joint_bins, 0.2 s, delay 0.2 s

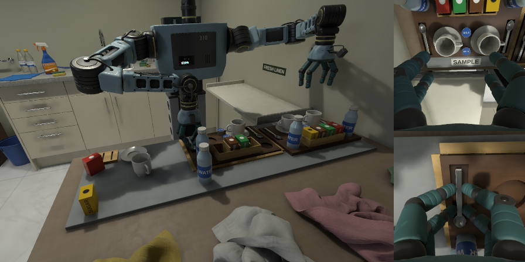R joints 75 41 -98 125 69 -84 -2, 339 -98 40, 2 -2 -100, 1 100 -2, 6, tips 18 -11 130, 19 11 130, -19 11 130, -19 -11 130. L joints 124 87 -112 114 -84 100 -65, 390 398 222, 0 0 -100, -5 -100 0, 79, tips 19 48 131, 19 -47 132, -19 -48 131, -19 48 131. Torso joints 684. Base. Camera 984 -259 420, -86 25 -45, 30 95 -4

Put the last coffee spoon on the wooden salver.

130 129 130 129 130 127 128 26 128 128 128 128 128 128 128 128 128 128 128 128 128 128 128 128 128 128 128 181 128 128 128 128 128 128 128 128 128 128 128 128 128 128 128 128
